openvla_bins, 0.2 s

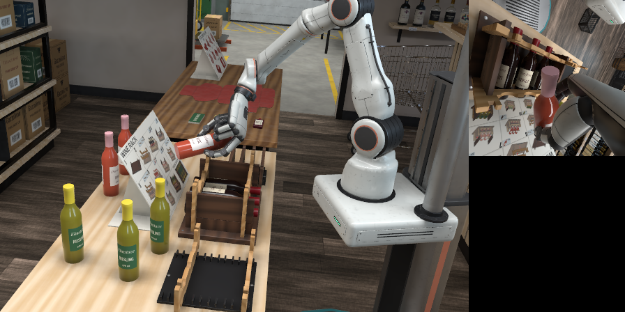R -93 -44 1653, -86 48 14, 39 81 -43, 49, tips 23 32 176, 34 102 178, 8 103 178, -14 61 79, -31 59 73. Base. Camera 897, 6 -91 -41

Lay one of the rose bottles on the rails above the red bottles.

144 131 141 104 156 149 64 128 128 128 128 128 128 128 128 128 128 128 128 128 128 128 128 128 128
